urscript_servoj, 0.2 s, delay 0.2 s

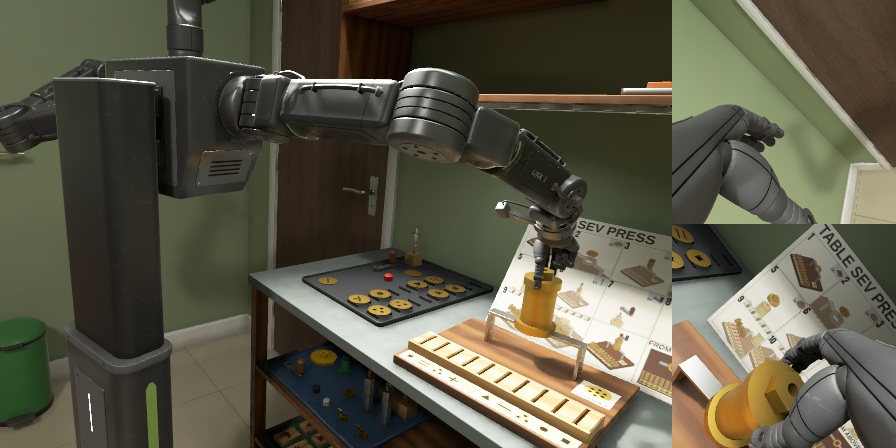R joints 78 101 -99 87 109 -36 -25, 388 -604 1026, -2 0 -100, 100 0 -2, 59, tips 13 5 104, 20 76 105, 6 76 105, -8 33 50, -18 33 45. L joints 116 130 -85 117 76 -64 10, 293 609 1241, 31 14 -94, -85 -40 -34, 81, tips 13 10 103, 18 -89 104, 3 -90 105, -11 -90 102, -24 -88 86. Torso joints 843. Base. Camera -476 -766 1304, 78 58 -24, 61 -79 6
servoj([1.3568, 1.7627, -1.7247, 1.5098, 1.9035, -0.6217, -0.4405]) # right
rq_move(69) # right
set_thumb([0.013, 0.005, 0.104]) # right
set_index([0.020, 0.076, 0.105]) # right
set_middle([0.006, 0.076, 0.105]) # right
set_ring([-0.008, 0.033, 0.050]) # right
set_little([-0.018, 0.033, 0.045]) # right
servoj([2.0233, 2.2628, -1.4755, 2.0436, 1.3340, -1.1173, 0.1777]) # left
rq_move(0) # left
set_thumb([0.013, 0.010, 0.103]) # left
set_index([0.018, -0.089, 0.104]) # left
set_middle([0.003, -0.090, 0.105]) # left
set_ring([-0.011, -0.090, 0.102]) # left
set_little([-0.024, -0.088, 0.086]) # left
set_torso([0.843])
set_base([0.000, 0.000, 0.0000])

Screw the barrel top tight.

servoj([1.2763, 1.7510, -1.6495, 1.7664, 0.9065, -0.8490, 1.1938]) # right
rq_move(115) # right
set_thumb([0.014, 0.020, 0.104]) # right
set_index([0.019, 0.066, 0.105]) # right
set_middle([0.006, 0.069, 0.104]) # right
set_ring([-0.008, 0.034, 0.048]) # right
set_little([-0.018, 0.034, 0.043]) # right
set_base([0.000, 0.000, -0.0007])
